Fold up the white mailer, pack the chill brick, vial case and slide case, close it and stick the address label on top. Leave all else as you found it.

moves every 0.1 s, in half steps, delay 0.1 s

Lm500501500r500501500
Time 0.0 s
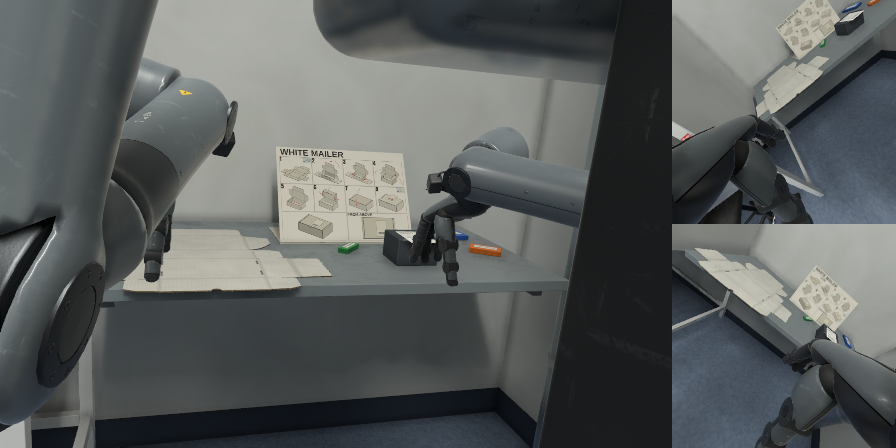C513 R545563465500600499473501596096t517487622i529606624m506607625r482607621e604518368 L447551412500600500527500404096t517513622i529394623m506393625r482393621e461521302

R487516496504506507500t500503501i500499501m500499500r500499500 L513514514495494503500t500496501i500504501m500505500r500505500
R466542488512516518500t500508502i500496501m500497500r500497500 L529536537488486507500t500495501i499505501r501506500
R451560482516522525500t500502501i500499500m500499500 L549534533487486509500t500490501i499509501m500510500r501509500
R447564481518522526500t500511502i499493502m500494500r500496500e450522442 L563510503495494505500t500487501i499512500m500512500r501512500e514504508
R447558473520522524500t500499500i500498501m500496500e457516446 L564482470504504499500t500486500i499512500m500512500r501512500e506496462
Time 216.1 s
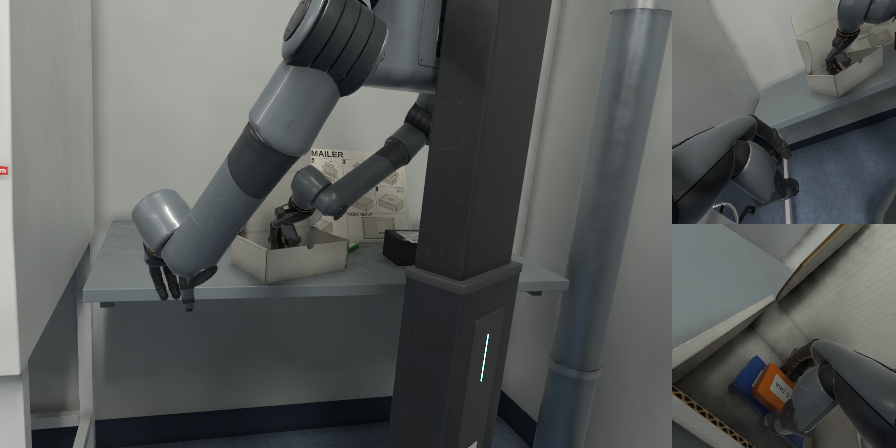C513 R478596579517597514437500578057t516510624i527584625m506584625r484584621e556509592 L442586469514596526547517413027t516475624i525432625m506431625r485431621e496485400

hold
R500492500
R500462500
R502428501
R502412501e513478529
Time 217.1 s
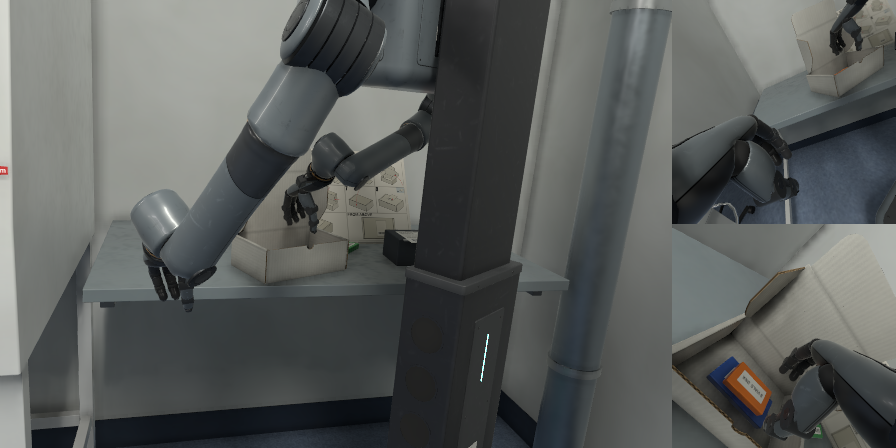C513 R488575577513597523432492572060t517509624i527586625m506586625r484586621e566503600 L442586469514596526547517413027t516475624i525432625m506431625r485431621e497485400

R601514524513484527500t501500500i500501500m500499500r500499500e590454521
R600514537511484526500t500504500i500498500m500498500r500498500e583444521
R595510546509482519500t500497500e575432523
R586506556505480512500t500499500e562422524
R567502573498480499500t500498500r500499500e546412528
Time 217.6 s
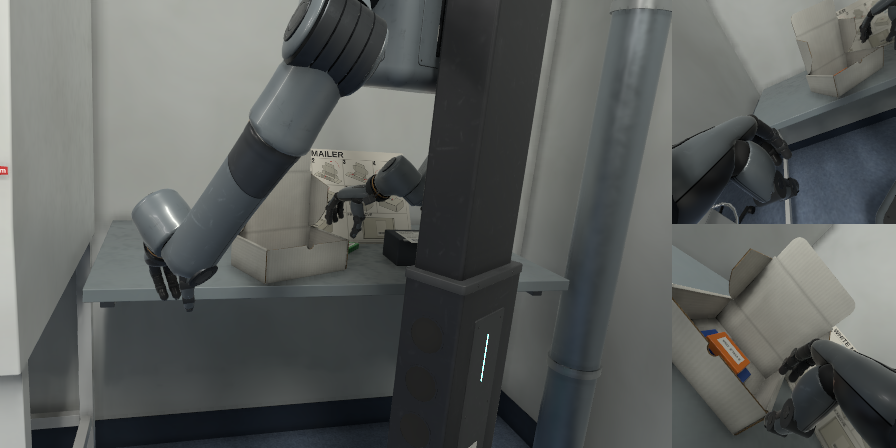C513 R515576588486593534425468557056t517511624i527584625m506583625r484584621e591485607 L442586469514596526547517413027t516475624i525432625m506431625r485431621e496485400

R546502586495480488500i500499500m500499500r500499500e531408530
R521506595491484479500t500504500i500499500r500499500e511420526
R501512600489486474500t500501500m500499500r500499500
R484520599489488474500t500504500i500498500m500499500
R479528596490490476500t500499500i500499500
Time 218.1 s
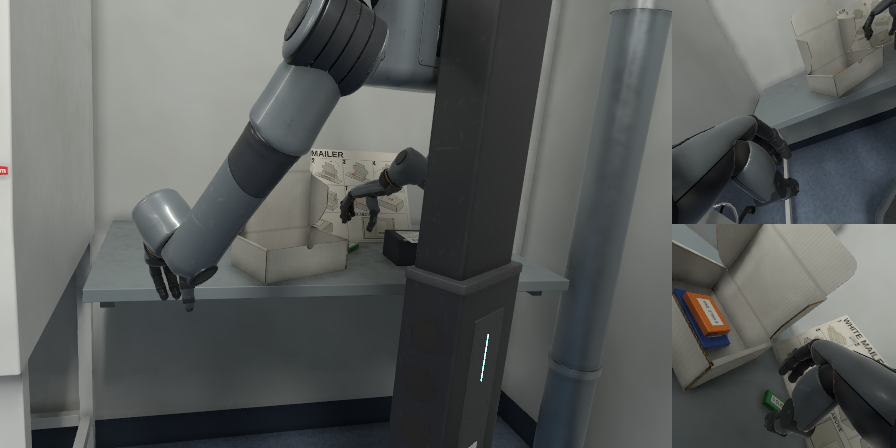C513 R520579613499597525413487547053t517513624i527582625m506582625r484583621e593467613 L442586469514596526547517413027t516475624i525432625m506431625r485431621e497485400

R476532593491492479500
R476532587494494484500
R483520553496498491500
Re486496506
R501500498
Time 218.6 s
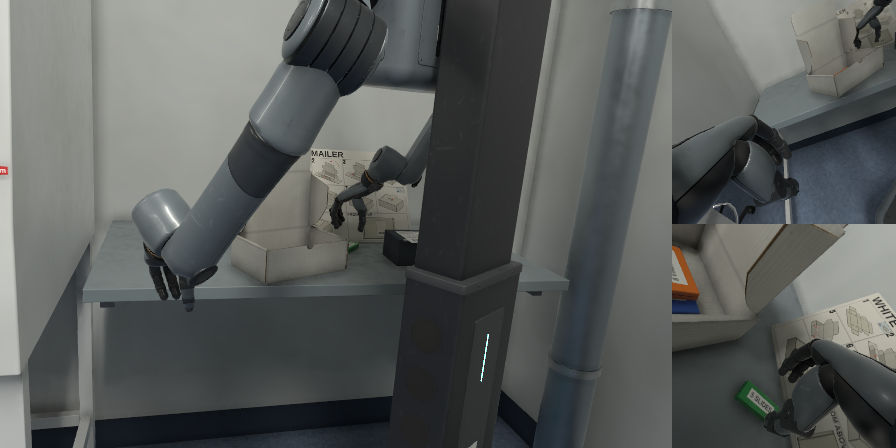C513 R516586630510598520410500544053t517512624i527582625m506582625r484583621e586467616 L442586469514596526547517413027t516475624i525432625m506431625r485431621e497485400

hold
R502506499
R502538501500496500500
R502568501
R502572499500496500500
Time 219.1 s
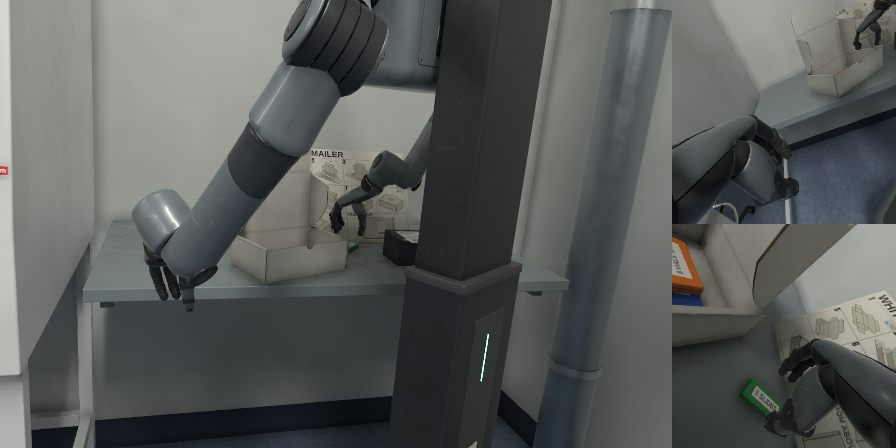C513 R517591629509597520409500542053t517512624i527582625m506582625r484583621e585469616 L442586469514596526547517413027t516475624i525432625m506431625r485431621e497485400

R502556499
R502530499
R501508498
hold
Rt500502500i500497500m500497500r500497500
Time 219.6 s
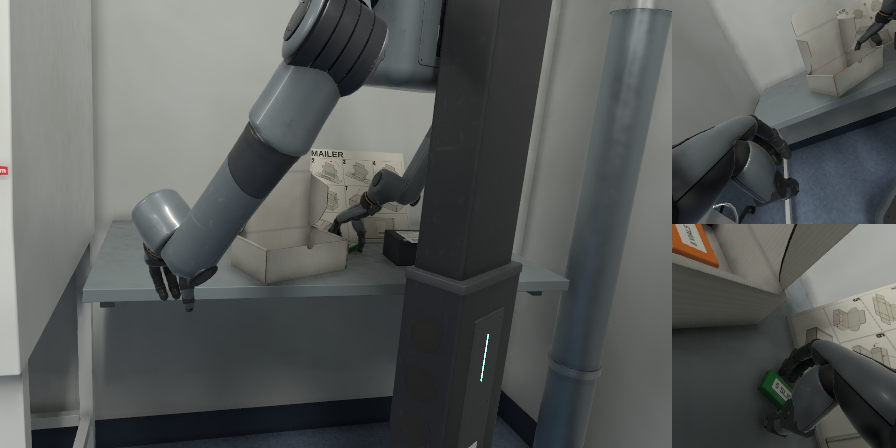C513 R517600629509597521409499541053t517512624i527582625m506582625r484583621e583479613 L442586469514596526547517413027t516475624i525432625m506431625r485431621e496485400

Rt500503500i500498500m500499500r500496500
Rt500508499i500496499m500498499
Rt500514498i499492499m500496499
Rr500496500
Rt501511498i499492499m500495499
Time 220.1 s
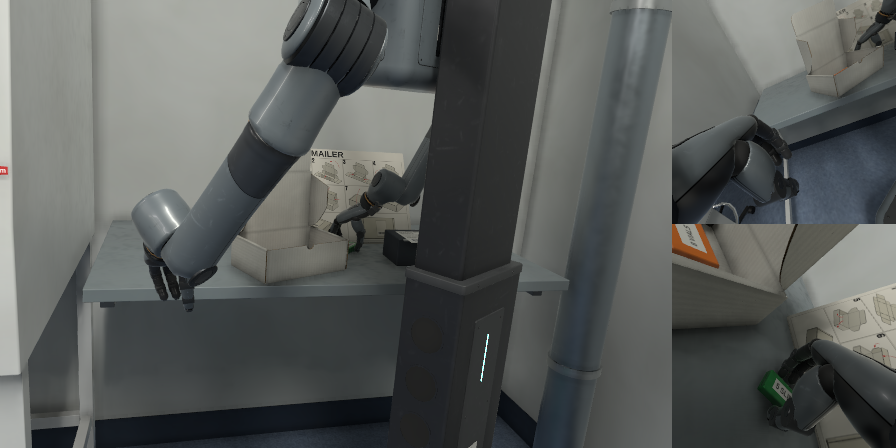C513 R517600629509597521409499541035t517524622i526575624m506577624r485578621e583479613 L442586469514596526547517413027t516475624i525432625m506431625r485431621e497485400

Rt501505499m500495500r501494500
Rt501507499i499493499m500495500r501493500
Rt500507499m500496500
Rt500509498i499492499m500496499r500495500
Rt500505499i500495500m500497500
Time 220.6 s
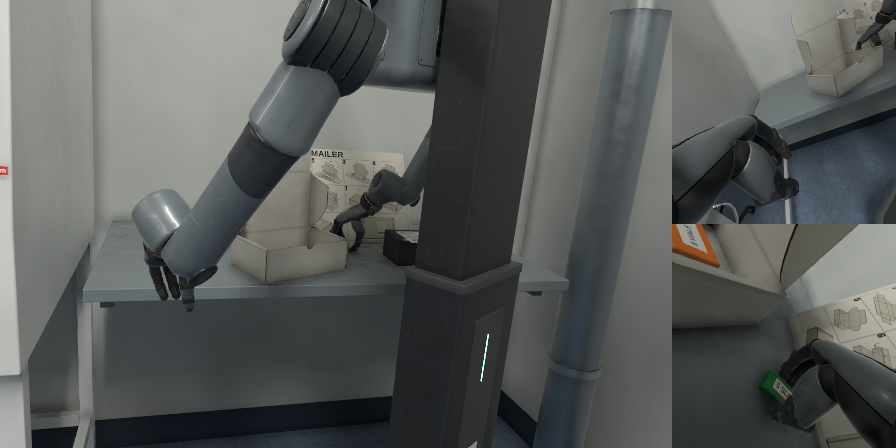C513 R517600629509597521409500541028t517527622i526572624m506572624r485570621e583479613 L442586469514596526547517413027t516475624i525432625m506431625r485431621e497485400

Ri500495500r500499500
Rt501506499r500499500
Rt501508499i500494499m500497500
R499496502t501510498i500493499r500499500
R499464502t501509498i500494499e503466513
R499432502t501507498i500495499r500498500
R499446502m500497499
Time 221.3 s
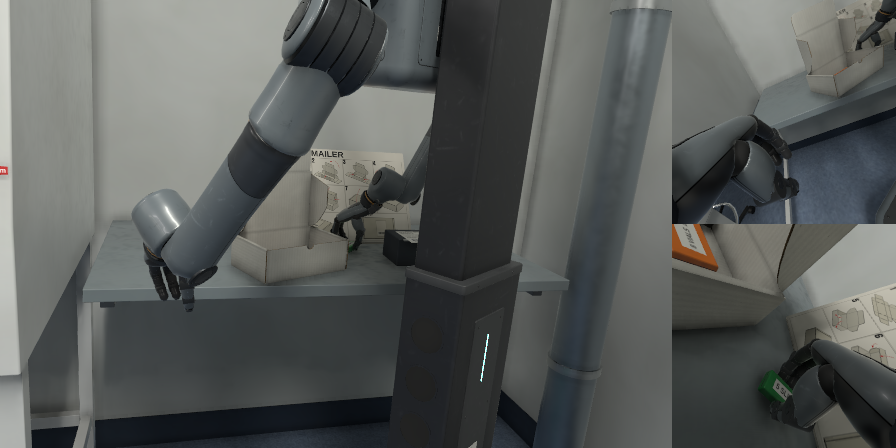C513 R517595629509597521409500541028t517527623i526571625m506572625r486568621e585473615 L442586469514596526547517413027t516475624i525432625m506431625r485431621e497485400

R501480498t502509498i500494499r500498499
Rt502511498i500493499m500496499r500498499
hold
Rt501513497i499491498m500495499r500499500
Rt501514497i499490498m500494499
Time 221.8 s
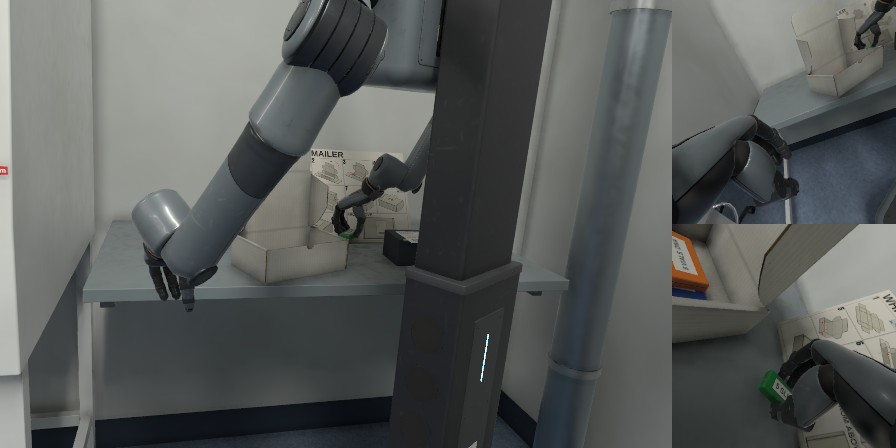C513 R517590629509597521409500541028t517527623i526571625m506571625r486566620e585471615 L442586469514596526547517413027t516475624i525432625m506431625r485431621e497485400

R507490477499498504500
R521474441496496513500
R528462414494498521500
R523456405496504528500e544488483
R506456406500512529500e529502485
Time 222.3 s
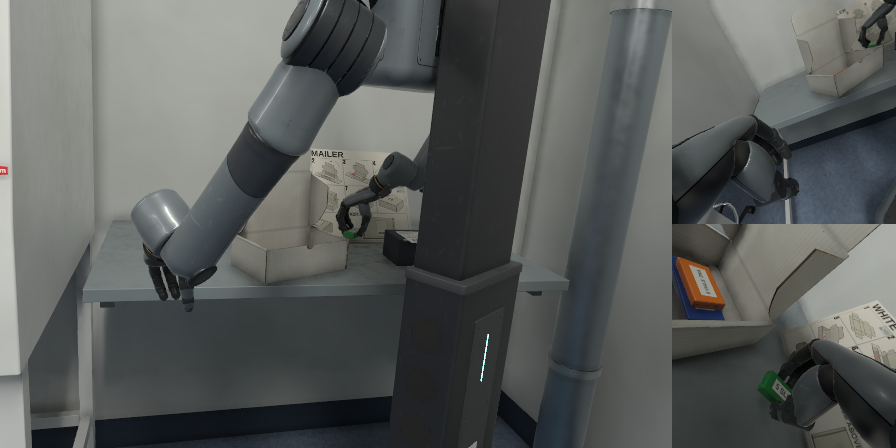C513 R520585616498598518409491540027t517527623i526570625m506571625r486566621e595468612 L442586469514596526547517413027t516475624i525432625m506431625r485431621e496485400

R488460411503522528500e516522486
R465466417502528521500e498546485
R448474421503532513500e480570484
R432480425503532505500e462586481
R420488432500528494500e442592477
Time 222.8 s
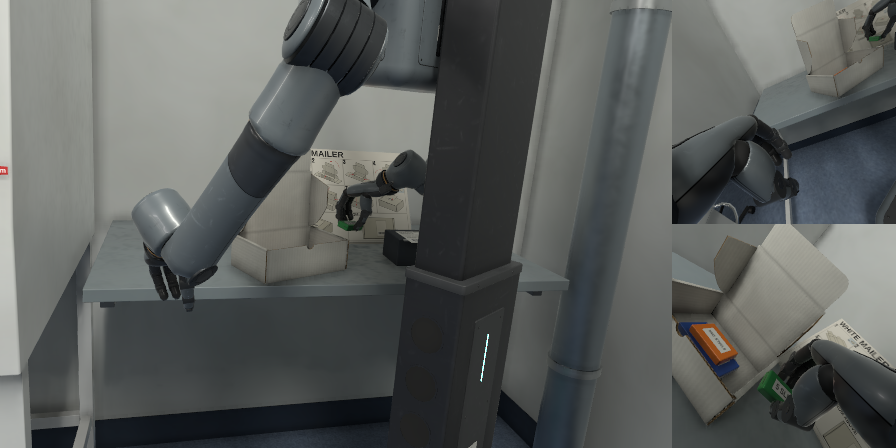C513 R514576596484596523422473557027t517527623i526570625m506571625r486566621e595476609 L442586469514596526547517413027t516475624i525432625m506431625r485431621e496485400

R409496441496524484500e424590476
R404502450494520477500e406582473
R399506461491518473500e394570472
R396510473490516470500e386556468
R414532482491512474500
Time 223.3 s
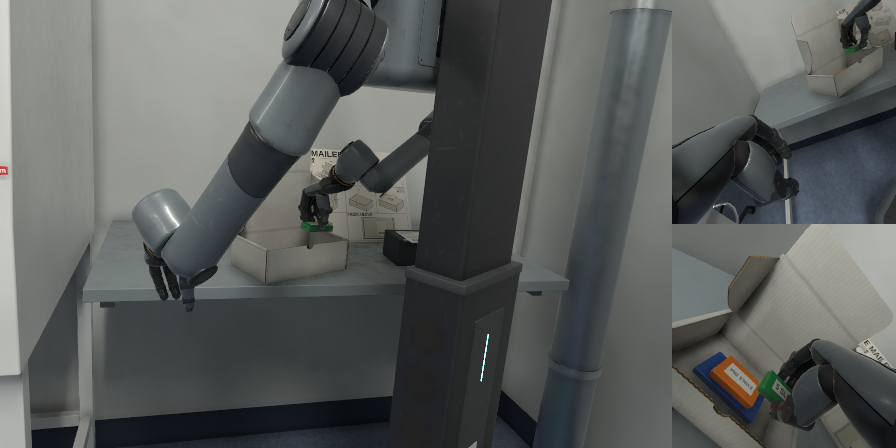C513 R488576580506598519434490575027t517527623i526570625m506570625r486566621e567502601 L442586469514596526547517413027t516475624i525432625m506431625r485431621e497485400

R447566489492506483500
R478578496
R496560501
R504534501499500502500
Rt502515496m500494498r500500501e496500501
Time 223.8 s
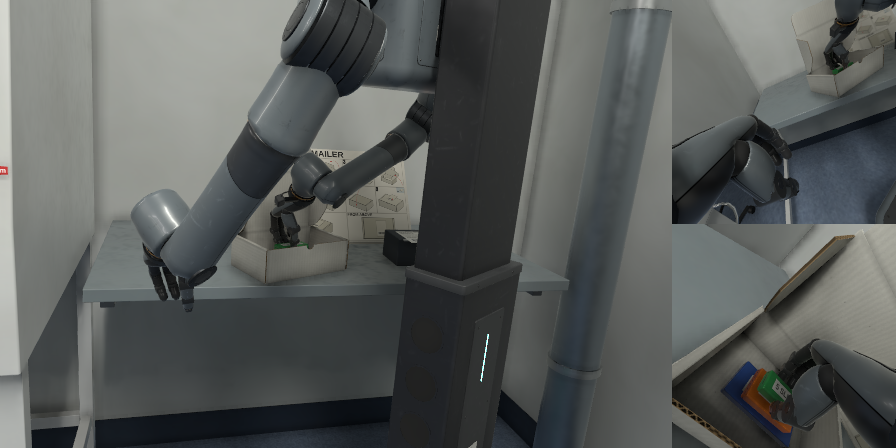C513 R478591578518597514437500578027t517527623i526570625m506570625r486566621e557508594 L442586469514596526547517413027t516475624i525432625m506431625r485431621e497485400

Rt502513496i500492498m500495498r500501501
Rt502515496
Rr500500501
R502504501
R500500500500500500500m500494498
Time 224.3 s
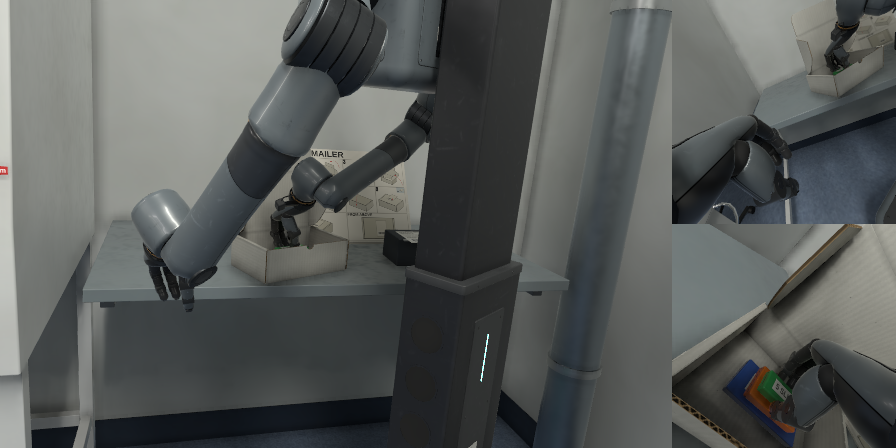C513 R478591578518597515437499578027t517527623i526570625m506570625r486566621e557508594 L442586469514596526547517413027t516475624i525432625m506431625r485431621e496485400

hold
hold
Rr500499500
R500500500500500500500
hold
hold
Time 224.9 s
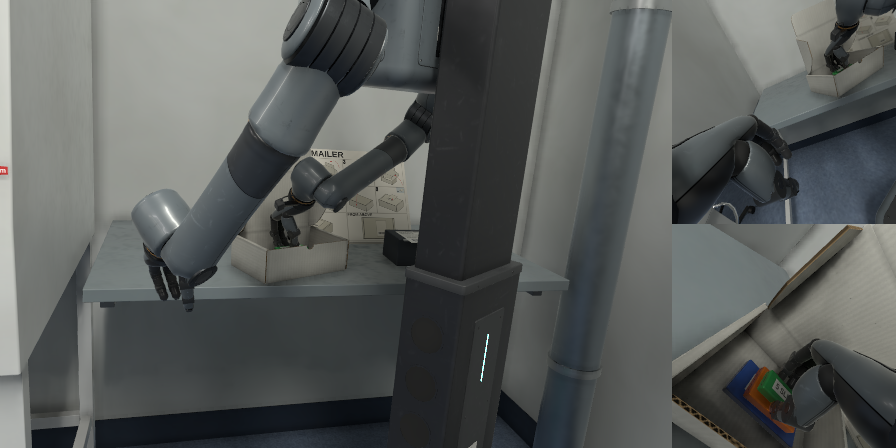C513 R478591578518597515437499578027t517527623i526570625m506570625r486566621e556508594 L442586469514596526547517413027t516475624i525432625m506431625r485431621e497485400

hold
hold
Rt502517495i499490498 L516508538516496500500
Rt502514496i500492498m500495498 L535518576531494502500i500499500
Rt500505499i500497499m500498499 L540518594537492502500
Rt500499500i500501500m500501500r500501500 L537514596539490503500
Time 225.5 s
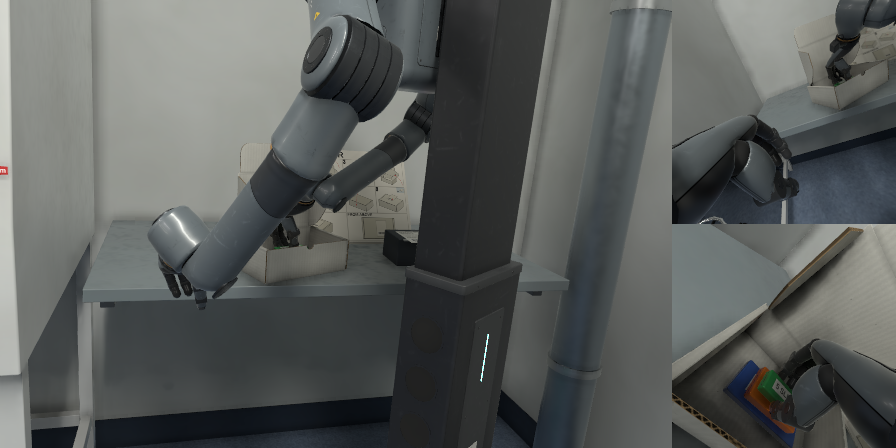C513 R477591578518597515437499578028t517527623i526571625m506571625r486566621e556508594 L448588482512589543550532419028t516475624i526431625m506431625r485431621e505495408

Rt500498500i500501500m500501500r500502500 L529506597538490505500
R500496500t500498500i500502500m500502500r500503500 L520498597536492504500r500499500
R502474501498500501500t500498500i500502500m500503500r500503500 L510488598537492502500
R502450501t500494500i500505500m500505500r499507500 L501476598537492502500
R502436501t500492500i500505500m500505500r499510500 L494464596535494500500
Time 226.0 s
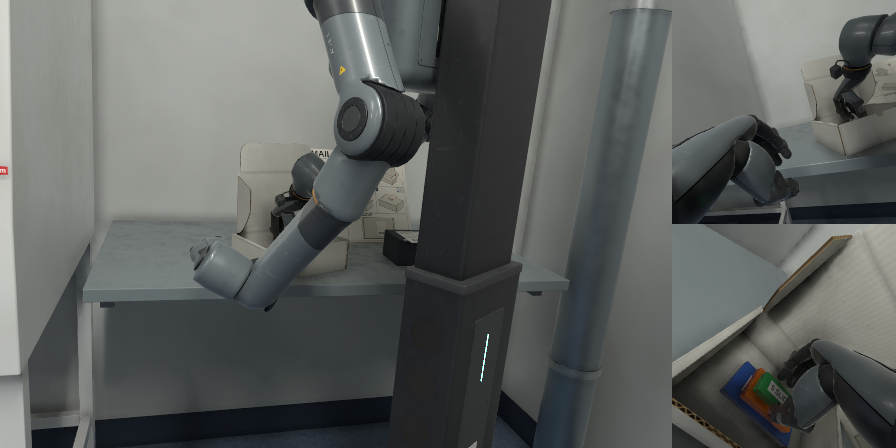C513 R478585578517597514437500578035t517523623i526574625m506575625r485570621e558506596 L452586510505569572554559440028t516476624i526431625m506431625r485430621e513509426

R503438503499500502500t500496500i500501500m500501500r499506500e512480522 L487454590532498497500t500501500i500499500m500499500e484528535
R521462508496494513500 L485440583526504489500
R539488515493486525500t500503501i500497500m500497500r500496500 L487430575520510481500
R551500517489484532500t500504500m500499500 L499422570510516474500
R555500511486486534500t500513498i500494499m500497499r501494500 L512418568497518472500
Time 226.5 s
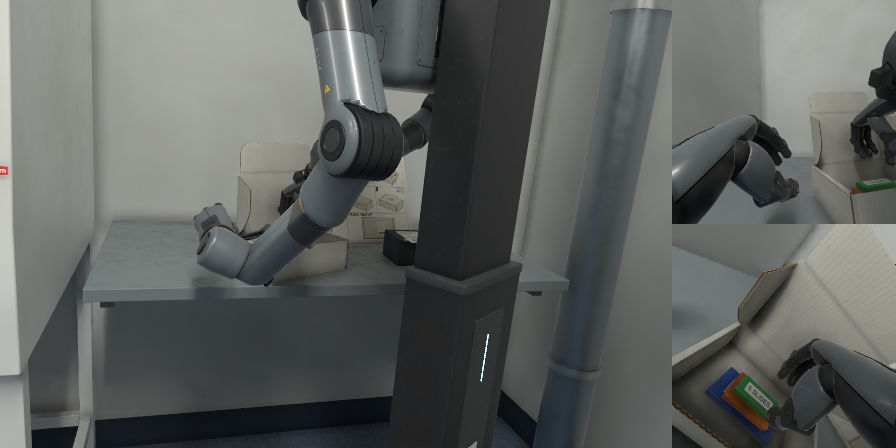C513 R484577581501599510432493573038t517520624i526574625m506575625r485574621e573499603 L450569533517551584560562450030t516476624i526430625m506430625r485430621e505513429

R561498497484484533500t500504500i500495500m500495500 L522418571486516477500
R570500480483482531500t500502500i500495500r500496500e587448508 L522420575478512481500r500499500
R575512471481486524500t500499501i500497500m500496500e573456500 L521424579475508487500
R571532470480490519500t500502500m500499500r500497500e557474491 L520424583474506495500
R545566480487494511500t501513497i499493498m500497499e522510481 L520428585475502499500
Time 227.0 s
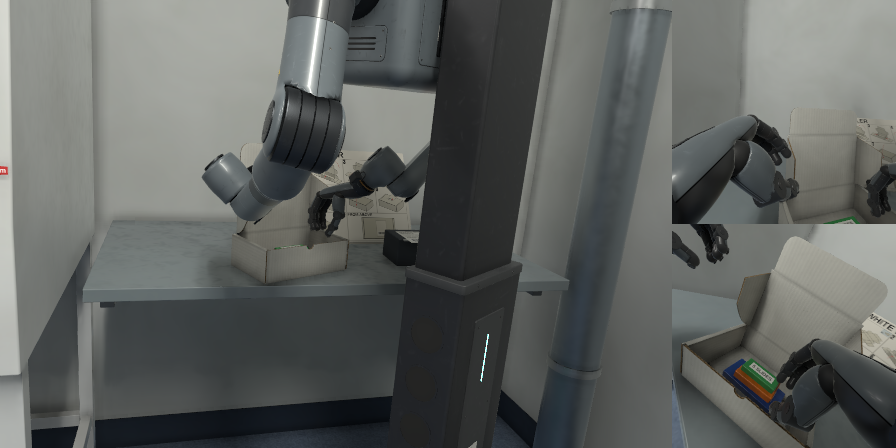C513 R500578576477597495426485566027t517526623i525568624m506570624r486568621e591489605 L456550551534561572563543435030t516476624i526430625m506430625r485429621e489510422

R517588492493498502500t500503500i500496500m500495500r500496500e492538477 L517430586475500501500
R500564500t500501501 L511432586472498503500
R497526503t499498501i500499501m500496500r500495500 L507434585471498506500
Rt500502500i500497500m500495500 L511434586471498508500
Rt500504499i500498500m500499500r500495500 L514432589472498511500
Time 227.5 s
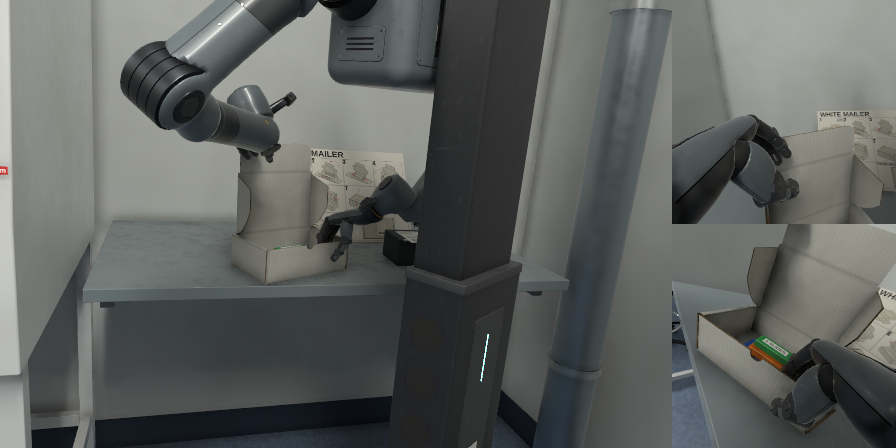C513 R503592575474596490425486565016t517531623i525563624m506563624r486562621e592493600 L460530575530579553562526426030t516476624i526430625m506430625r485429621e437498445

Rt500500501m500499500r500497500 L516430590472496511500
Rt500502500i500496500m500496500r500497500 L515434585472496511500
R500500500t500502500 L509456557481498507500
Rt500504499i500499500m500499500
Rt501515495i500494497m500498498r500498500 L498496499
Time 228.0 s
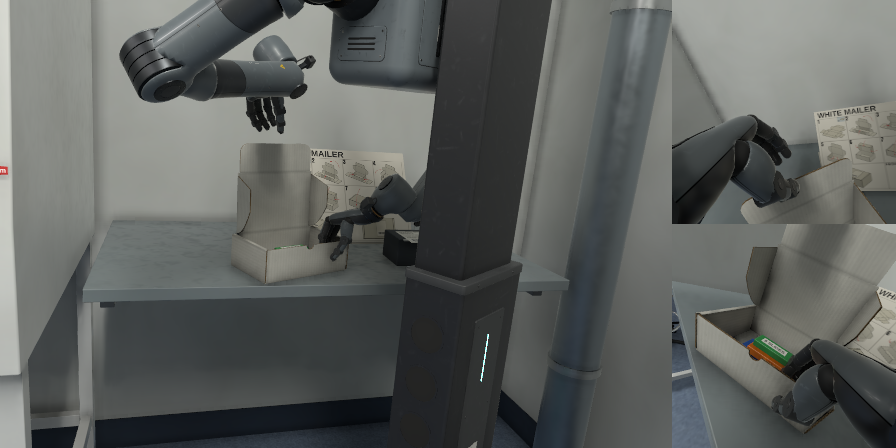C513 R503592575474596490426486565008t517534623i525559624m506559624r486558621e592493600 L463518592523590538562516423030t516476624i526430625m506430625r485429621e428493473

Rt502521493i499490496m500496498r500497500
Rt503522490i499487495m500494497
Rt503522490i499484494m500494498
R499502502i499483493
R500504500m500495498r500499500
